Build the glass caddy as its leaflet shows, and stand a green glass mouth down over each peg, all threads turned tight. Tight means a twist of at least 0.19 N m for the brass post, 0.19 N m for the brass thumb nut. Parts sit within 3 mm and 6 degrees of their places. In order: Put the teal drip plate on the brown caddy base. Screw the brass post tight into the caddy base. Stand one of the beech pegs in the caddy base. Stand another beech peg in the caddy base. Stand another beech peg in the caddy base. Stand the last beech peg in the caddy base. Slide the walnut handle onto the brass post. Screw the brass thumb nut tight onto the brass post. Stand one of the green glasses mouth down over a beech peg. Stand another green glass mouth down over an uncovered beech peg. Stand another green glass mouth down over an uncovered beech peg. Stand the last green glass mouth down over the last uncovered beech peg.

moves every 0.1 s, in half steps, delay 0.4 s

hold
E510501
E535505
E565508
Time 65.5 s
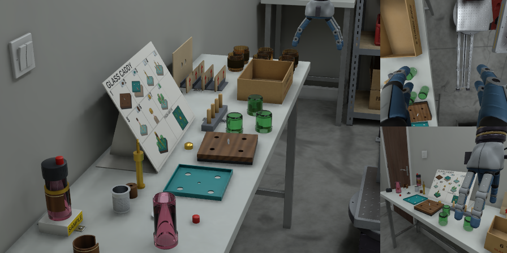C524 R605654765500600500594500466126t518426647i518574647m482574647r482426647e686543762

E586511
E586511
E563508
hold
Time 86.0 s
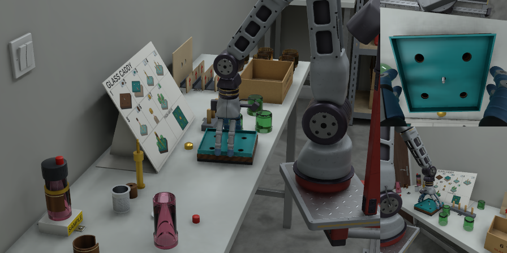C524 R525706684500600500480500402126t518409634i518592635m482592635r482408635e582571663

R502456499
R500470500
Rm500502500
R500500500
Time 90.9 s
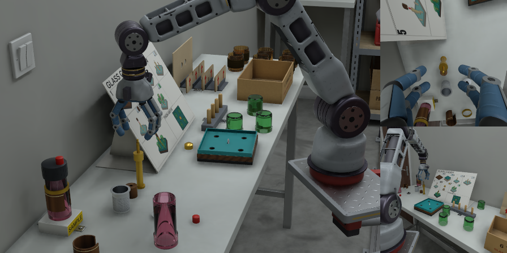C524 R460672633500600501592500462062t518459647i518537647m482538647r482463646e550586655

R498532502t500508500i500489500m500490500r500510500
R500540502t500510500i500489500m500489500r500511500
R500542500t500511500i500495500m500495500r500505500
R500542500t500504500i500496500m500495500r500505500
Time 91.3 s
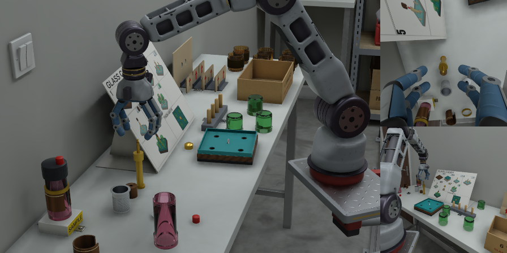C524 R460672633500600500592500462059t518461646i518537647m482537646r482464646e550586655

R500542500t500504500
R500540500i500495499m500496499r500504499
R500536500t500506499i500490498m500491498r500509498
R500522500t500502500i500499500m500500501r500500501
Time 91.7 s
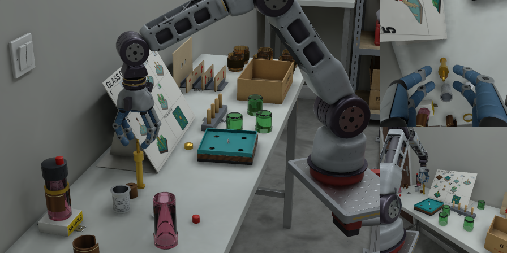C524 R460680634500600500592500462037t518472646i518525647m482526647r482475647e548587655

Ri500503501m500502501r500498501
Ri500505501
hold
Rt500501500i500498500m500498500r500502500
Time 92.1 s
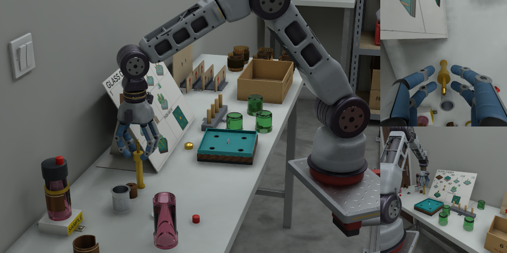C524 R460689634500600500592500462028t518477646i518520646m482521646r482479646e545589654

Rt500504500i500495500m500495500r500505500
Ri500495500m500495500r500505500
Rt500504500i500495500m500495500r500505500
Rt500504500i500495500m500495500r500505500
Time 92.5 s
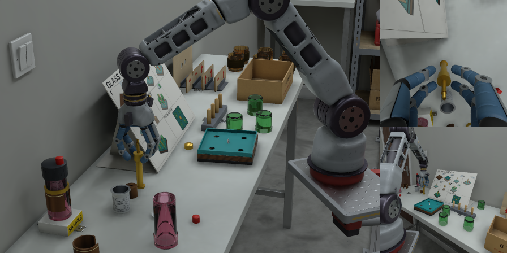C524 R460690634500600500592500462029t518478646i518523647m482522647r482478647e545589654

Rt500504500i500495500m500495500r500505500
Rt500504501i500495500m500495500r500505500
Rt500504501i500494500m500495500r500505500
Rt500505500i500494500m500495500r500505500
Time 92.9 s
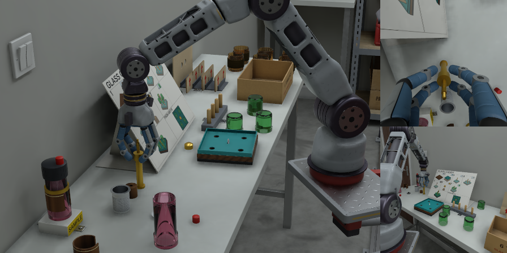C524 R460690634500600500592500462019t518482646i518517647m482517647r482483647e545589654

Rt500506500i500494500m500494500r500506500
Rt500506500i500494500m500494500r500506500
Rt500505500m500495500r500505500
Rt500503498i500495497m500494497r500506497
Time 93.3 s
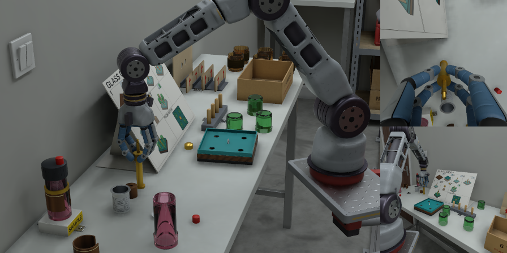C524 R460690634500600500592500462007t518487647i518511647m482512647r482489647e545589654

Rt500508495i500488493m500487493r500512493
Rt500512493i500481489m500481489r500519489
Rt500514493i500479489m500479489r500521489
R502496502t500509497i500486494m500486494r500514494
